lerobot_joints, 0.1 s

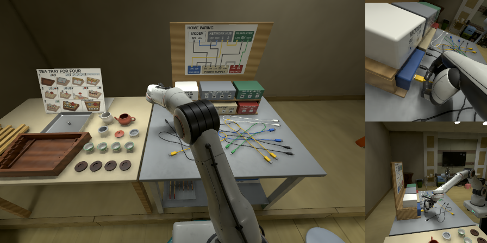R joints -24 42 72 -68 88 111, 758 133 29, 31 -1 -95, -2 -100 0, 0, tips 23 55 154, 27 76 157, 9 62 92, -14 59 82, -31 59 74. Torso joints 378. Base. Head -2 42. Camera 25 154 651, 74 -3 -67, -3 -100 0
{"j1.pos": -24.1, "j2.pos": 42.3, "j3.pos": 71.9, "j4.pos": -68.5, "j5.pos": 87.8, "j6.pos": 111.1, "grip.pos": 0, "thumb_x.pos": 22.7, "thumb_y.pos": 55.1, "thumb_z.pos": 154.3, "index_x.pos": 26.9, "index_y.pos": 76.0, "index_z.pos": 157.1, "middle_x.pos": 9.1, "middle_y.pos": 62.2, "middle_z.pos": 91.8, "ring_x.pos": -13.8, "ring_y.pos": 58.6, "ring_z.pos": 81.9, "little_x.pos": -30.6, "little_y.pos": 58.6, "little_z.pos": 74.0, "t1.pos": 377.7, "forward.pos": 0.0, "left.pos": 0.0, "turn_left.pos": 0.0, "pan.pos": -2.0, "tilt.pos": 41.9}

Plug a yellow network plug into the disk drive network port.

{"j1.pos": -23.8, "j2.pos": 43.5, "j3.pos": 69.8, "j4.pos": -68.6, "j5.pos": 88.3, "j6.pos": 110.0, "grip.pos": 0, "thumb_x.pos": 25.7, "thumb_y.pos": 62.6, "thumb_z.pos": 151.4, "index_x.pos": 28.2, "index_y.pos": 67.8, "index_z.pos": 153.0, "middle_x.pos": 9.1, "middle_y.pos": 63.2, "middle_z.pos": 88.8, "ring_x.pos": -14.8, "ring_y.pos": 60.6, "ring_z.pos": 79.9, "little_x.pos": -30.5, "little_y.pos": 59.6, "little_z.pos": 72.0, "t1.pos": 377.7, "forward.pos": 0.2, "left.pos": 0.0, "turn_left.pos": 0.0, "pan.pos": -2.0, "tilt.pos": 41.9}
